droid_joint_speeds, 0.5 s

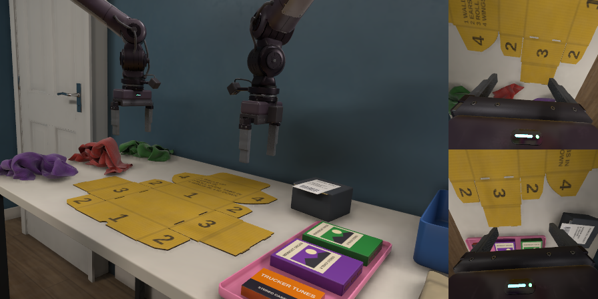R joints 81 31 -114 89 -61 -7 58, 467 -144 173, 0 0 -100, 100 0 0, 110. L joints 81 51 -114 89 -59 -5 37, 468 305 172, 0 0 -100, -100 0 0, 110. Torso joints 945. Base. Camera -216 -534 330, 80 57 -19, 59 -80 6

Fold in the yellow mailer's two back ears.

[0.00, 0.00, 0.00, 0.01, 0.00, 0.00, 0.00, 0.00, 0.00, 0.00, 0.00, 0.01, 0.00, 0.00, 0.00, 0.00, 0.000, 0.013, 0.053, -0.075]
